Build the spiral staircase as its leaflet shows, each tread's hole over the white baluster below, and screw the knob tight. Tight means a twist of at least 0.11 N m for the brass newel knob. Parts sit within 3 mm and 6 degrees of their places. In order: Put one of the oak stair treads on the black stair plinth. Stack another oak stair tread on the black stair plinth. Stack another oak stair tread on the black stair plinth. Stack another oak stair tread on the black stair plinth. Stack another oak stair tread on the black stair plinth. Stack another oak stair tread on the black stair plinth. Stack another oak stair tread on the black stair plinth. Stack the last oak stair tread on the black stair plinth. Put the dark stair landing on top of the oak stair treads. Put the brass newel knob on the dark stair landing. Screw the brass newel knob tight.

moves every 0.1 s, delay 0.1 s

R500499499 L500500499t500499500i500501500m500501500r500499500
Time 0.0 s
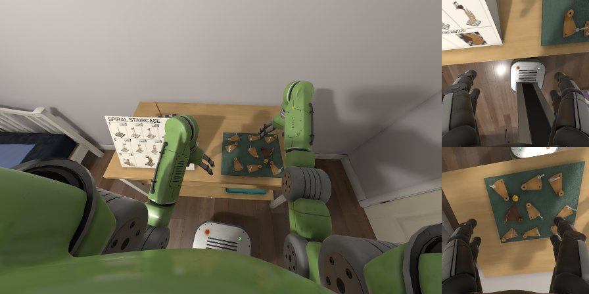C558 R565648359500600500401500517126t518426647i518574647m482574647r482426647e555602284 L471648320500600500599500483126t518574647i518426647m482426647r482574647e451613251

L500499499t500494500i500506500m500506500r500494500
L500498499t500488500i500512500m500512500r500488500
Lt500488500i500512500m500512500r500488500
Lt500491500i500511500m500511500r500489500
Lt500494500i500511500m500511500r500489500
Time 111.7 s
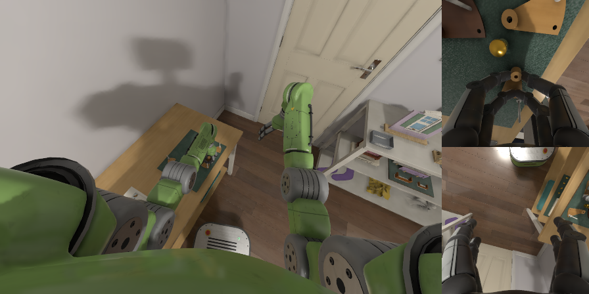C558 R565649358500600500401500517126t518426647i518574647m482574647r482426647e555604283 L479707360493599488597504475012t518514646i518487645m482496646r482505646e463621295

L490457497500494501500
L478463496501486502500
L467471495502478503500
L459480494503473503500
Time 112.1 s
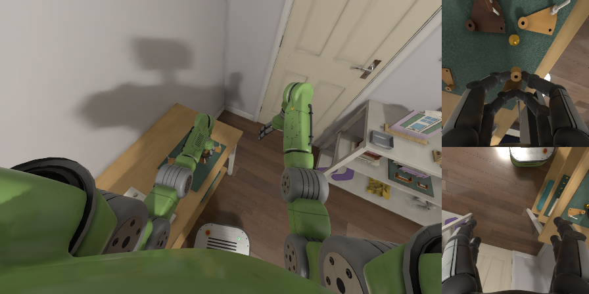C558 R565649359500600500401500517126t518426647i518574647m482574647r482426647e555604284 L472691359493599489599506490011t518514646i518487645m482496646r482505646e459617290

L457485495503471503500
L457488493503470503500
L458488490503469504500
L460488485503468504500
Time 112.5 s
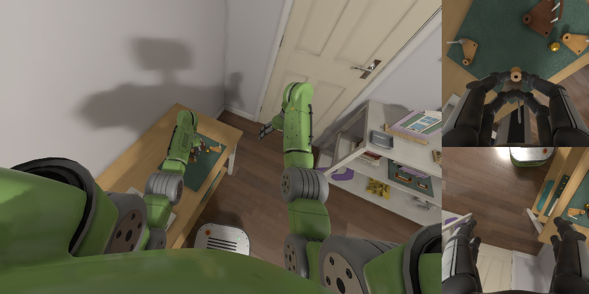C558 R565649359500600500401500517126t518426647i518574647m482574647r482426647e556604284 L454685357494599492594508533011t518514646i518487645m482496646r482505646e453618284

L462488482503469503500
L464489479504469503500
L465490477504468503500
L465490477503468502500
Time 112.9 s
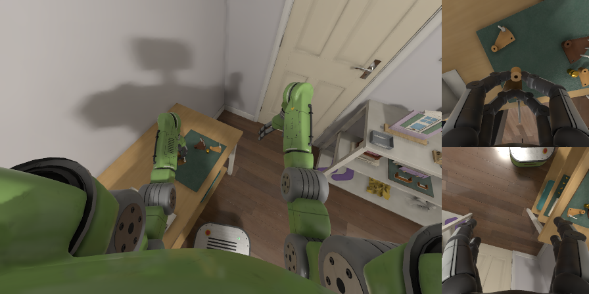C558 R565649359500600500401500517126t518426647i518574647m482574647r482426647e556604284 L438680349493600495568508573011t518514646i518487645m482496646r482505646e450620274

L465489478503469502500
L465490478503469502500
L464490478503468502500
L463489479504468502500
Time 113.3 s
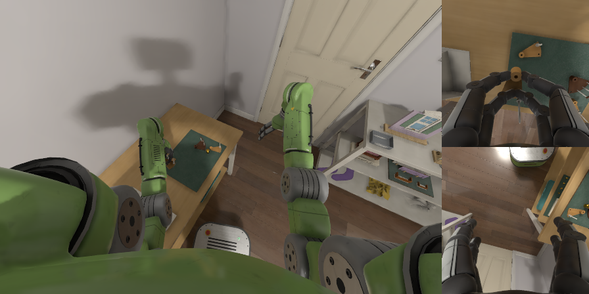C558 R565649359500600500401500517126t518426647i518574647m482574647r482426647e556604284 L423676340493600497527504596011t518514646i518487645m482496646r482505646e448621267

L462489479504469501500
L462489478503469501500
L462489478503469501500
L461489479504469501500
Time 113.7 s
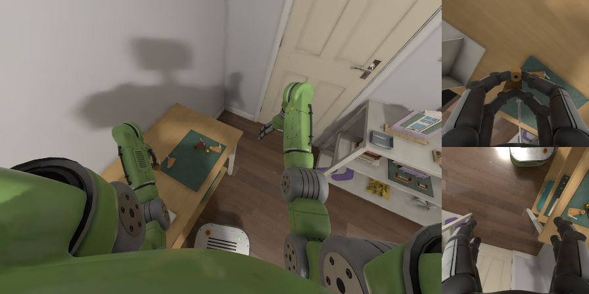C558 R565649359500600500401500517126t518426647i518574647m482574647r482426647e556604284 L407671332493600500480499598011t518514646i518487645m482496646r482505646e446621264

L461489479504469500500e492498500
L460488478503468500500e490497502
L460488478503468500500e488497504
L459489477504469500500
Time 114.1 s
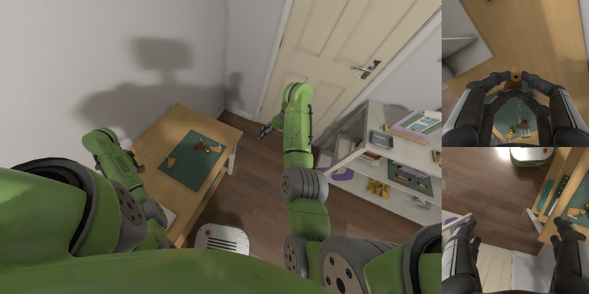C558 R565649359500600500401500517126t518426647i518574647m482574647r482426647e556604284 L389667323493600503438494578011t518514646i518487645m482496646r482505646e443621265

L459488477504469499500
L459488477504469499500
L458488476503469499500
L459489473503469499500
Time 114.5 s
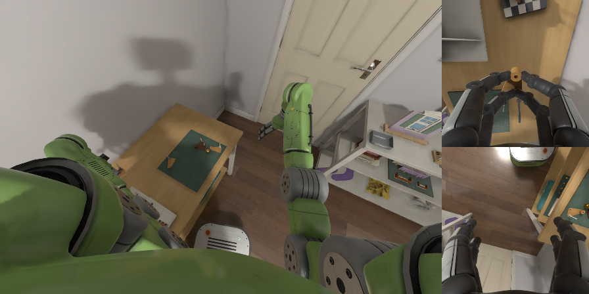C558 R565649359500600500401500517126t518426647i518574647m482574647r482426647e556604284 L371662313493600506409492541011t518514646i518487645m482496646r482505646e434620266

L461490471504469499500
L464492467504469499500
L466495462504469498500
L469498458504470498500
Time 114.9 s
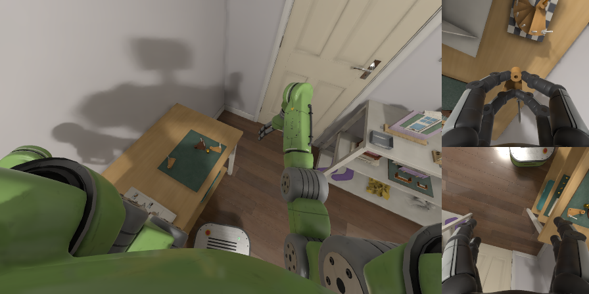C558 R565649359500600500401500517126t518426647i518574647m482574647r482426647e556604284 L354658301493599508400493495011t518514646i518487645m482496646r482505646e425619265

L473500456504471498500
L477500459503474498500
L480501464502477499500
L485502472502482499500
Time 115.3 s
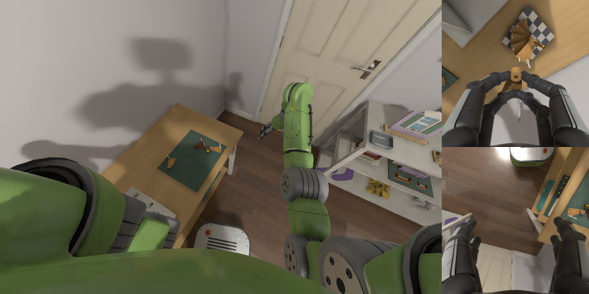C558 R565649359500600500401500517126t518426647i518574647m482574647r482426647e556604284 L343659283493599511411499455011t518514646i518487645m482496646r482505646e419620261

L490503480501487499500
L495502489
L499500496500498500500
hold
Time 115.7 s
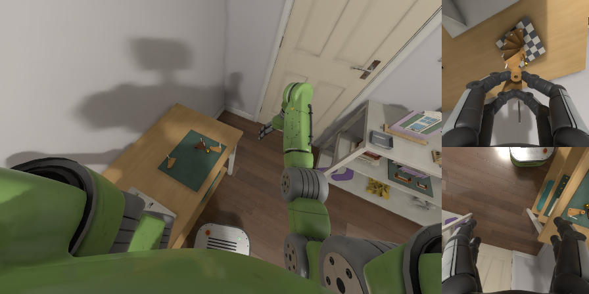C558 R566649359500600500401500517126t518426647i518574647m482574647r482426647e556604285 L339660276493599512419501441011t518514646i518487645m482496646r482505646e416620259

L502499499500500501500
hold
hold
hold
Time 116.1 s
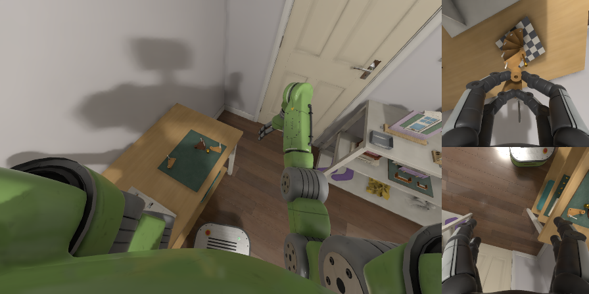C558 R565649359500600500401500517126t518426647i518574647m482574647r482426647e556604284 L339660276492599512419500441011t518514646i518487645m482496646r482505646e417620259

hold
hold
L502499499
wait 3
L497501495500501500500
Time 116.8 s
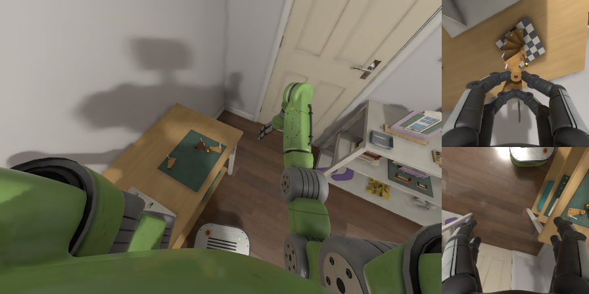C558 R565649359500600500401500517126t518426647i518574647m482574647r482426647e556604284 L339660276492599512419500441011t518514646i518487645m482496646r482505646e417621259

L494502491501502501500
L494501490501502502500
L495500491500502502500
L497500494
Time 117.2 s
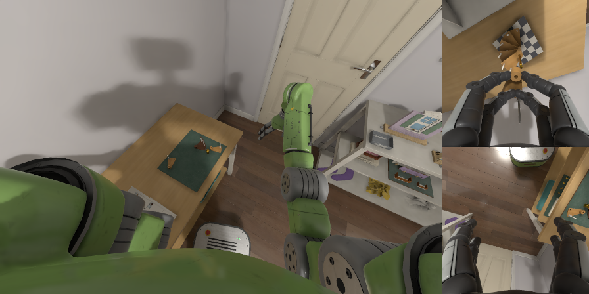C558 R565649359500600500401500517126t518426647i518574647m482574647r482426647e556604284 L337661273491599512418500443011t518514646i518487645m482496646r482505646e416621258

L499500497
L501502498
L501504498
L501505498
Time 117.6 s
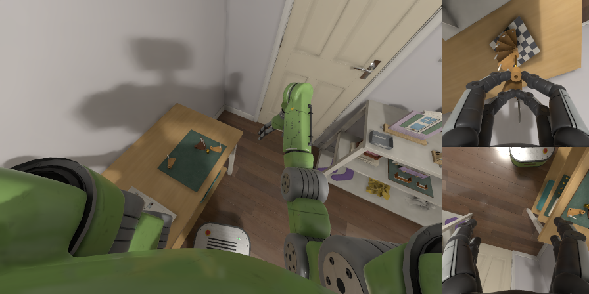C558 R566649359500600500401500517126t518426647i518574647m482574647r482426647e556604285 L336661273491599512417499444011t518514646i518487645m482496646r482505646e416621258

L500505499
L501506499
L501507499
L501506499
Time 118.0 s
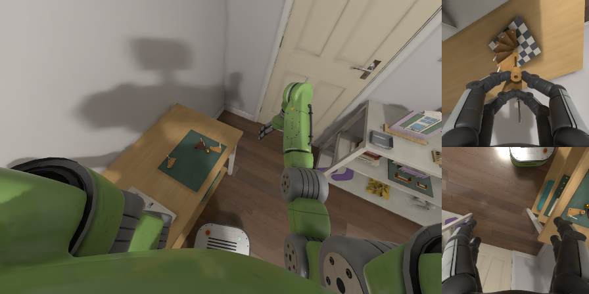C558 R566649359500600500401500517126t518426647i518574647m482574647r482426647e556604284 L336665273491599512418499443011t518514646i518487645m482496646r482505646e416622258

L500504500
L500502499
L501501497
L502500497
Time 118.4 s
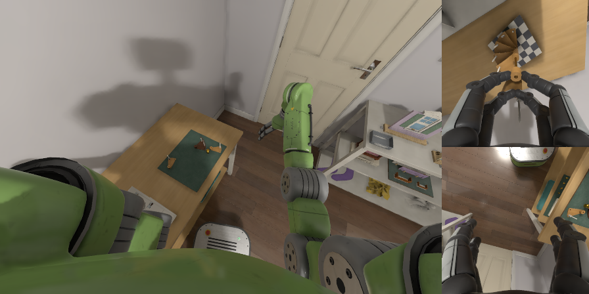C558 R565649359500600500401500517126t518426647i518574647m482574647r482426647e556604284 L336666273491599512418499443011t519514646i518487645m482496646r482505646e416623258

L502500498
L502501499
L501502499
L501502499501501500500
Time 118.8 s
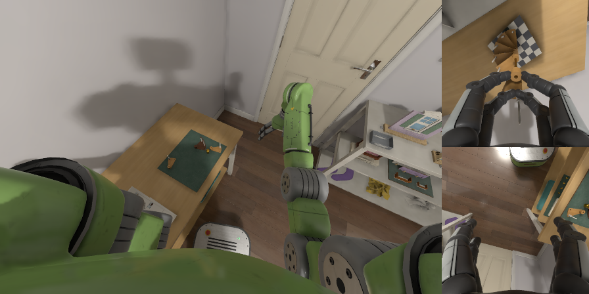C558 R566649359500600500401500517126t518426647i518574647m482574647r482426647e556604284 L336667272490599512418499443011t518514646i518487645m482496646r482505646e417623258

L501500499
hold
Lt500482491i500523489
hold
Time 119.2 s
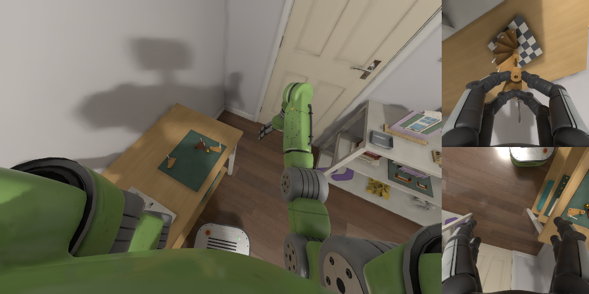C558 R566649359500600500401500517126t518426647i518574647m482574647r482426647e556604284 L336668273491599513417499444011t518514646i518487645m482496646r482505646e417624258

L500503499500499500500
L500507500
L501509500
L501508499
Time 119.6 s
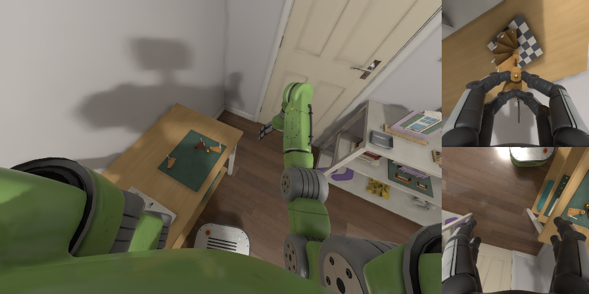C558 R565649359500600500401500517126t518426647i518574647m482574647r482426647e556604284 L336670273491599513417499444011t518514645i518487645m482496646r482505646e417625258

L501506499
L501505499
L501505499
L501505499
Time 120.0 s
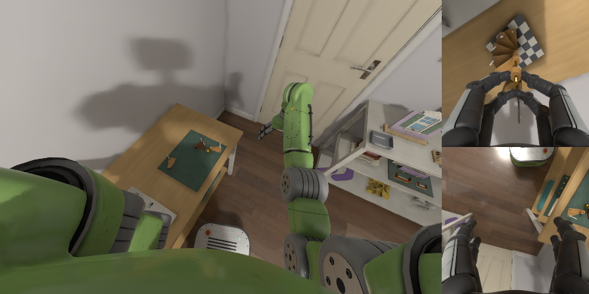C558 R566649359500600500401500517126t518426647i518574647m482574647r482426647e556604285 L336673273491599513417499444011t518514645i518487645m482496646r482505646e417626258

L501505499500502501500
L501505500500504501500
L502505500500504501500
L502507500500503500500
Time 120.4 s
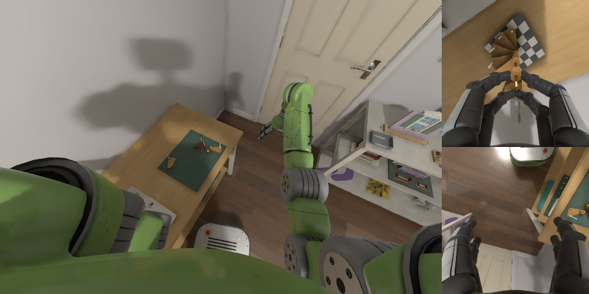C558 R565649359500600500401500517126t518426647i518574647m482574647r482426647e556604285 L336675273490599513416499446011t519514645i518487645m482496646r482505646e417626258

L501507499499502500500
hold
L501506499500500500500
hold
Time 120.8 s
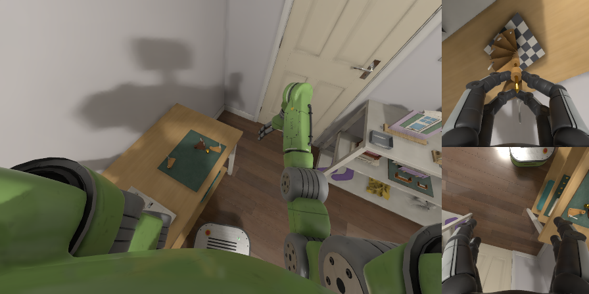C558 R565649359500600500401500517126t518426647i518574647m482574647r482426647e556604285 L336677273490599512414498449011t519514645i518487645m482496646r482505646e418627258

hold
L501504498501495500500
L500510498501491499500
L499512498501491499500
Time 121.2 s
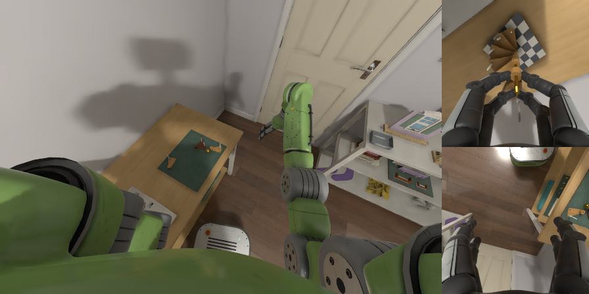C558 R566649359500600500401500517126t518426647i518574647m482574647r482426647e556604285 L336678273490599513417499444011t518514645i518487645m482496646r482505646e418628258

L500512498501493499500
L501510498
L501506499t500486494i500518492m500520489r500480489
L501503499t500495498i500506498m500507497r500493497
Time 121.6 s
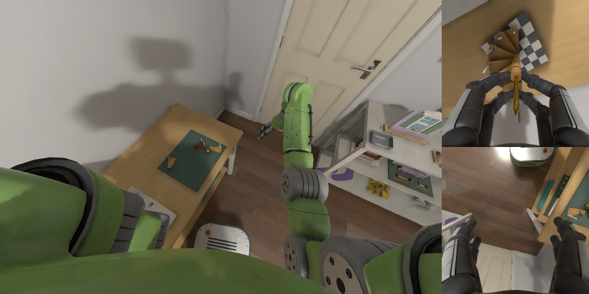C558 R566649359500600500401500517126t518426647i518574647m482574647r482426647e556604284 L336683272491599513422501438012t518514645i518487645m482496646r482505646e418629257

Lt500501500i500499500m500499500r500501500
Lt500501500i500499500m500499500r500501500
Lt500502500i500498500m500499500r500502500
Lt500502500i500498500m500498500r500502500
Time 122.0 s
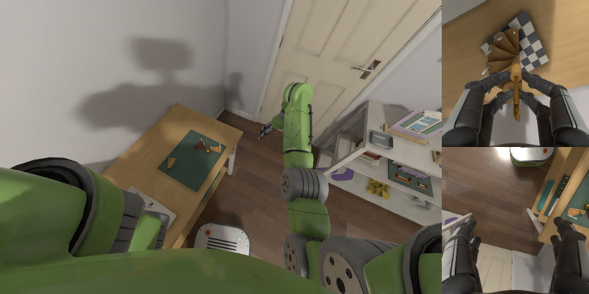C558 R565649359500600500401500517126t518426647i518574647m482574647r482426647e556604285 L336684272490599513422500438015t518516646i518485646m482493647r482507646e418629257

Lt500506500i500494500m500493500r500507500
Lt500507501i500493501m500487500r500512500
Lt500505501i500495501m500487500r500512500
Lt500501500i500498500
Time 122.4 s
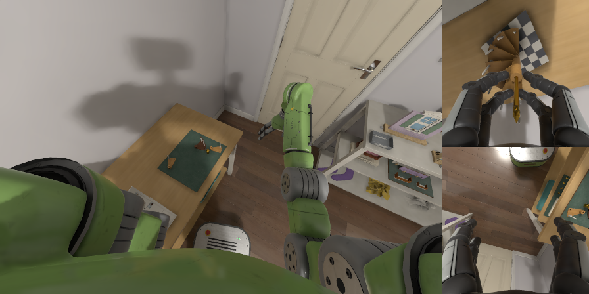C558 R566649359500600500401500517126t518426647i518574647m482574647r482426647e556604284 L336684272491599513422500438027t518523646i518479646m482486647r482515646e418629257

Lt500498500
Li500501500
Li500500501
hold
hold
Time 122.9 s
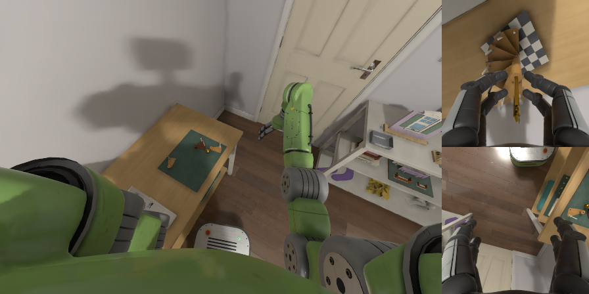C558 R565649359500600500401500517126t518426647i518574647m482574647r482426647e556604284 L336684272490599513422500438027t518521646i518478647m482479647r482521646e418629257

L501484499
L501469499
L501458499
L502454500
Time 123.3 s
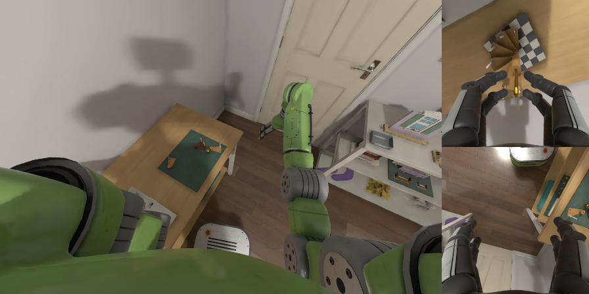C558 R566649359500600500401500517126t518426647i518574647m482574647r482426647e556604284 L336673272490599513422500438027t518521646i518478647m482479647r482521646e417626257

L505453509500503500500
L510458520499507499500
L516474533498511499500
L520490543498513500500
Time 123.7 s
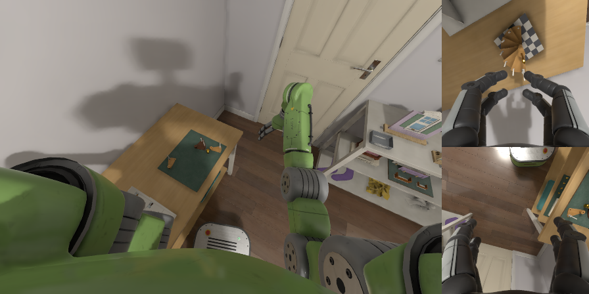C558 R565649359500600500401500517126t518426647i518574647m482574647r482426647e556604285 L339657281491599512416499445027t518521646i518479647m482479647r482521646e417620261

L523500548499515500500
L525502546499515500500
L530505542499516500500
L534507539499516500500
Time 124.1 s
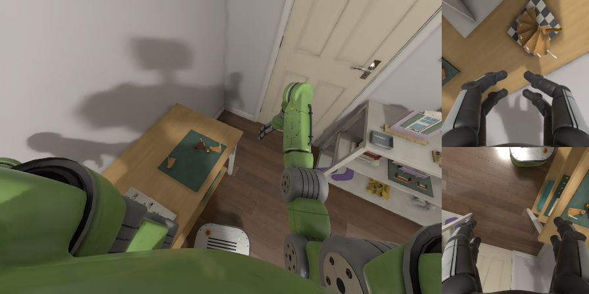C558 R565649359500600500401500517126t518426647i518574647m482574647r482426647e556604284 L350658301493599511406497466027t518521646i518479647m482479647r482521646e422621266

L538508535499516500500
L541509532499517500500
L542510530500517500500
L542510530500517499500
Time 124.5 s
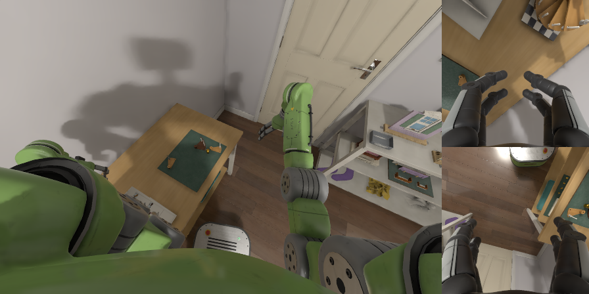C558 R565649359500600500401500517126t518426647i518574647m482574647r482426647e556604284 L367662316495599510401496490027t518521646i518479647m482479647r482521646e431624268

L541510530499517499500
L541510530499516500500
L542511530500516500500
L542510530500517499500
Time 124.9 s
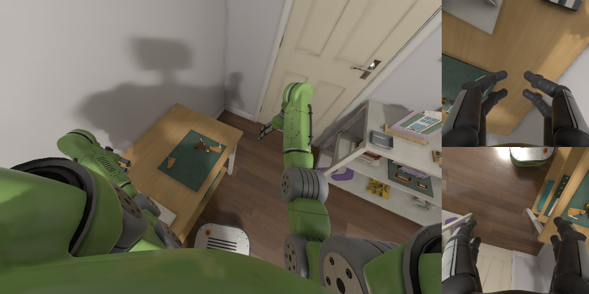C558 R565649359500600500401500517126t518426647i518574647m482574647r482426647e556604284 L383666327497600509401496511027t518521646i518479647m482479647r482521646e436626269

L542510529500517499500
L542510529500516500500
L541510529500516500500
L541509529500517499500
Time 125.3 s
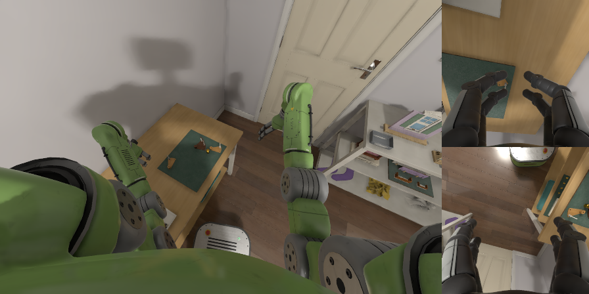C558 R565649359500600500401500517126t518426647i518574647m482574647r482426647e556604284 L403672342499600508408496539027t518521646i518479647m482479647r482521646e441628272

L541509529501517499500
L542510529501517499500
L541510529501517500500
L541509528501516499500
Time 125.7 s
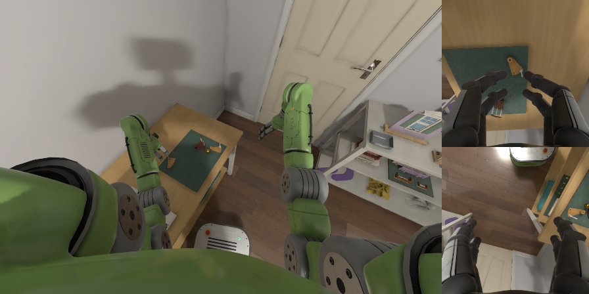C558 R565649359500600500401500517126t518426647i518574647m482574647r482426647e556604284 L419676353502600508419497558027t518521646i518479647m482479647r482521646e443629277

L540509528501516499500
L540509529501517499500
L540509528501517499500
L540509528501516500500
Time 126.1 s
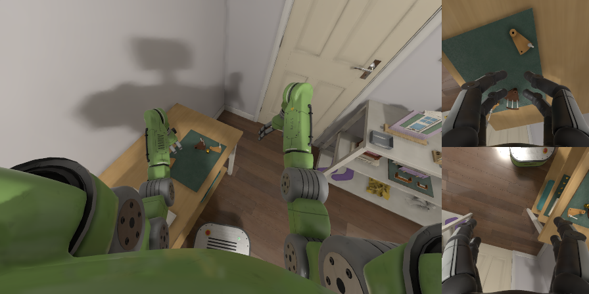C558 R565649359500600500401500517126t518426647i518574647m482574647r482426647e556604284 L438681368505600507438498579027t518521646i518479647m482479647r482521646e447628287

L541510527501516500500
L542510525502516499500
L544510520502516499500
L546511515502516499500
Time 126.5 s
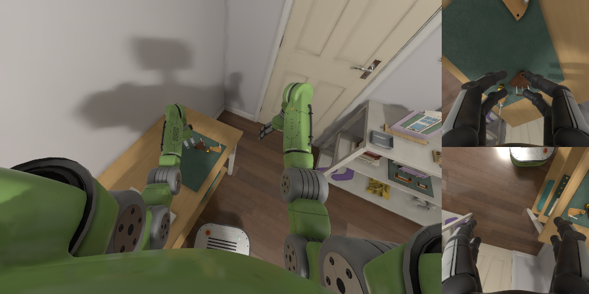C558 R565649358500600500401500517126t518426647i518574647m482574647r482426647e555604283 L457686378506600506459497591027t518521646i518479647m482479647r482521646e452626297

L547512510502515499500
L547512507502514499500
L542510505501513499500
L536509504501511499500
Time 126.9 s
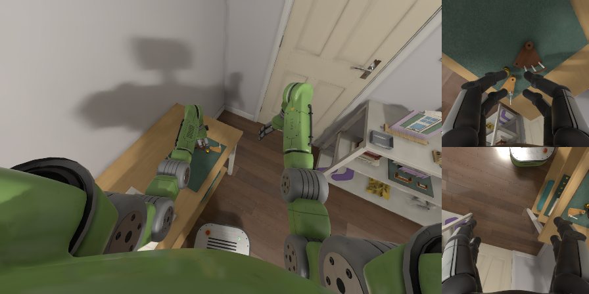C558 R565649358500600500401500517126t518426647i518574647m482574647r482426647e555604284 L477691382508600505479497598027t518521646i518479647m482479647r482521646e460624302

L528509503502508499500
Re500501502 L520508502501506499500e508492507
L510504501501503499500
hold
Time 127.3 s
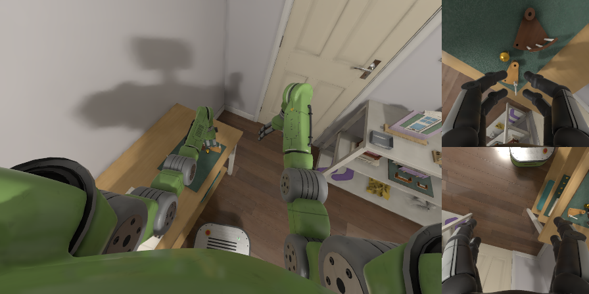C558 R565650358500600500401500517126t518426647i518574647m482574647r482426647e555605283 L486696383509599505488496599027t518521646i518479647m482479647r482521646e463623305

hold
hold
hold
hold
hold
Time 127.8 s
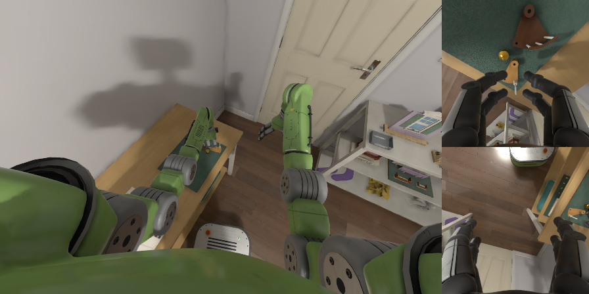C558 R565650358500600500401500517126t518426647i518574647m482574647r482426647e555605284 L486696383510599506488495599027t518521646i518479647m482479647r482521646e463623304

L499499499
hold
L499499498
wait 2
L502508500500502500500e502505505
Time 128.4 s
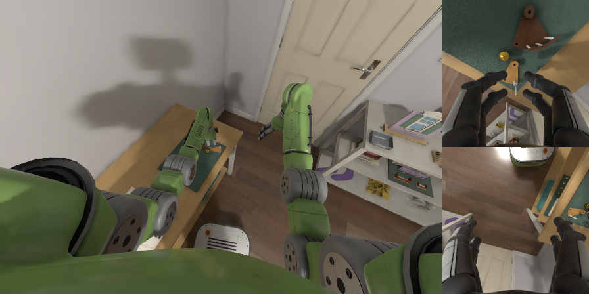C558 R565650358500600500401500517126t518426647i518574647m482574647r482426647e555605284 L486696383510599506488495599027t518521646i518479647m482479647r482521646e463623304

L504517500500503500500
L503524500
L502524501500501500500
L500524498
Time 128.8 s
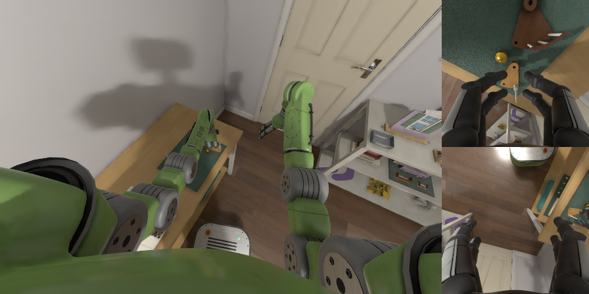C558 R565648358500600500401500517126t518426647i518574647m482574647r482426647e555604284 L487704384510599505491496600027t518521646i518479647m482479647r482521646e464623307

L500518498t500498500i500502500m500502500r500498500
L500513498t500496499i500507498m500506499r500495499
L500509499t500498500i500502500m500502500r500498500
Lt500496499i500507498m500506498r500494498
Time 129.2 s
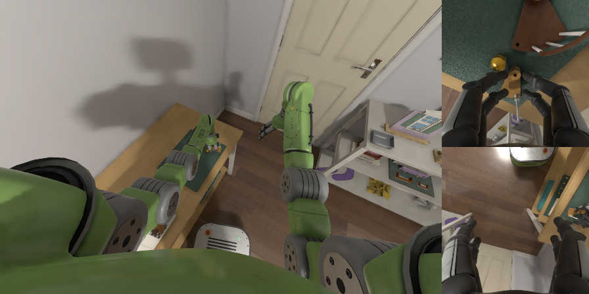C558 R565648358500600500401500517126t518426647i518574647m482574647r482426647e555604284 L487710384510599505491496600020t518518646i518483646m482482646r482518646e465623309

Lt500501501i500498501m500498501r500501501
hold
L499499499t500499501i500501501m500500501r500500501
Lt500495500i500505500m500505500r500496500
Lr500495500
